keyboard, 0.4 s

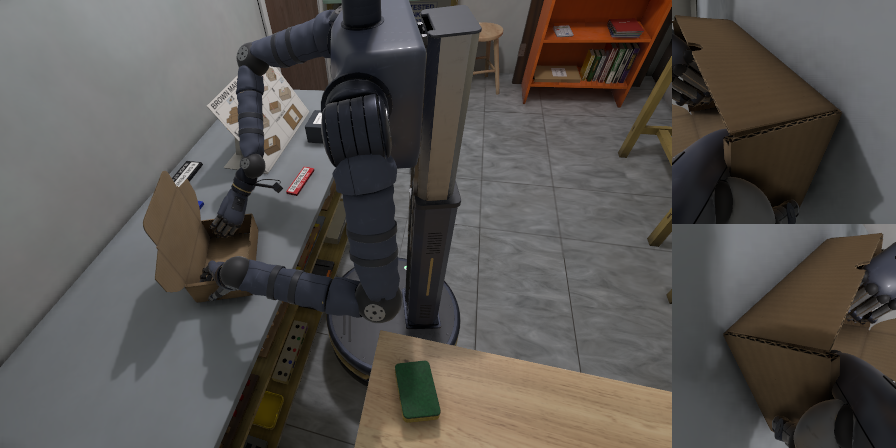R -441 792 753, -71 69 11, 3 19 -98, 4, tips 14 47 121, 21 67 124, 4 65 124, -13 64 121, -27 67 109. L -422 798 514, -69 69 -22, 9 -23 -97, 5, tips 14 -39 122, 21 -60 124, 4 -58 124, -12 -56 120, -27 -60 109. Base. Camera 1583, -9 73 68, 99 12 0

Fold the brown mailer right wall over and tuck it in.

R> a1 f21 s1 x4 thumb 0 -8 7 index 0 5 3 middle -1 3 1 ring 1 1 0 L> z5 thumb -2 22 8 index 0 -13 4 middle -1 -7 2 ring 0 -4 0 little 0 -3 0
